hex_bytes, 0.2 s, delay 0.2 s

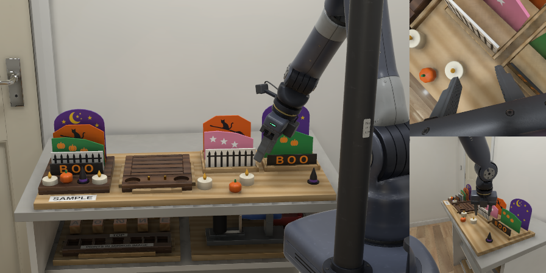R 142 619 1588, -36 91 19, 44 -1 90, 53. Camera 708, 0 34 94, 100 1 0

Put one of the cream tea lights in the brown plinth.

83379684784D7FD73F844
